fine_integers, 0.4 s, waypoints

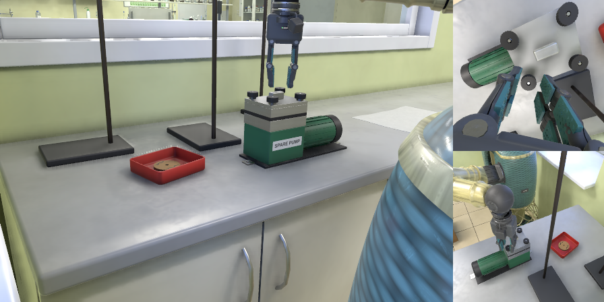R 734 -346 185, 1 0 -100, 64 77 1, 32. Camera 33 302 320, 77 -54 -32, -57 -82 2
73351,-34591,18457,10636,29458,68,3228

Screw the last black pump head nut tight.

73284,-34592,16964,5122,30848,48,267
